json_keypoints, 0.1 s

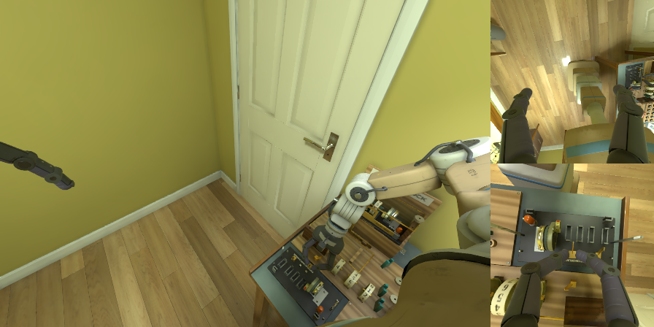R 227 -372 67, -8 43 -90, 98 20 2, 7, tips 0 -12 145, 0 11 146. L 400 160 530, 0 0 -100, 0 -100 0, 126, tips 0 75 146, 0 -74 147. Base. Head -30 40. Camera 89 -45 739, 66 -38 -65, -50 -87 0
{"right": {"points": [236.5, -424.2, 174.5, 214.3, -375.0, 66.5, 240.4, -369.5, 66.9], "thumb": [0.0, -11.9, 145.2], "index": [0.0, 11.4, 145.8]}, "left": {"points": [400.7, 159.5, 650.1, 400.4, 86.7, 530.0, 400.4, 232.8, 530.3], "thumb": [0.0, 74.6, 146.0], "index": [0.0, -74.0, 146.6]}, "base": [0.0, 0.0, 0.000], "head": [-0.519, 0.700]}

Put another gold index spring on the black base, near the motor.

{"right": {"points": [238.9, -425.3, 146.2, 220.5, -373.5, 39.1, 240.2, -370.2, 39.1], "thumb": [0.0, -1.5, 140.9], "index": [0.0, -4.4, 138.6]}, "left": {"points": [400.6, 159.6, 650.1, 400.3, 86.9, 529.9, 400.3, 233.0, 530.3]}, "base": [0.0, -0.1, -0.001], "head": [-0.518, 0.700]}
